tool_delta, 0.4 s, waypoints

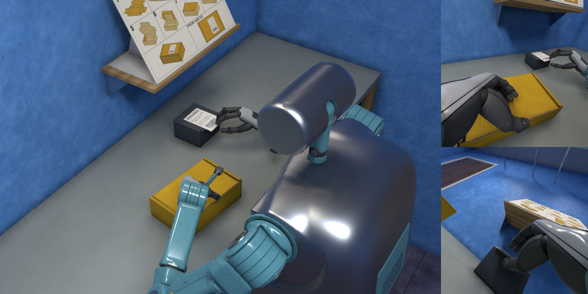R -1 1210 1509, -91 42 6, -42 -91 3, 23, tips 15 28 125, 21 66 126, 4 66 126. L -42 1191 1184, 52 74 43, 74 -13 -66, 51, tips 15 -13 124, 21 -80 125, 4 -78 125. Base. Camera 2138, 0 65 76, 100 1 0

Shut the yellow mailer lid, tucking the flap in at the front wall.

R491506513500500500499t500500500i500499500m500499500 L500500500500500500501t500500500i500500500m500498500 B500499500
